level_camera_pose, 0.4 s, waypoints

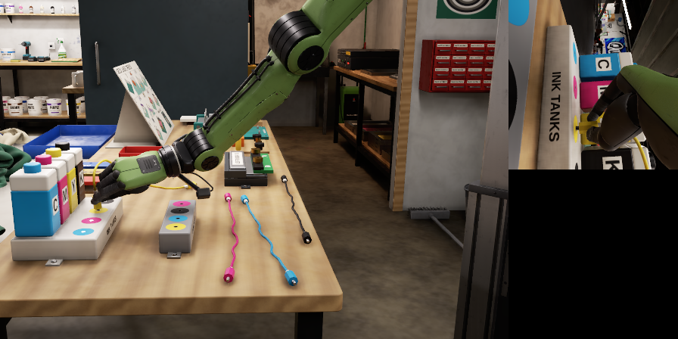R -297 324 1045, -80 56 21, -44 -31 -85, 0, tips 9 38 123, 16 59 126, 6 45 63, -10 43 55. Base. Camera 388, 0 24 97, 100 -1 0
R426581511420556521456469415000t500500500i500500500m500500500r500500500 B500500500

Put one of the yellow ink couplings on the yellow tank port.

R426581512419555522460477411005t500495500i499504500m500499502r500499501
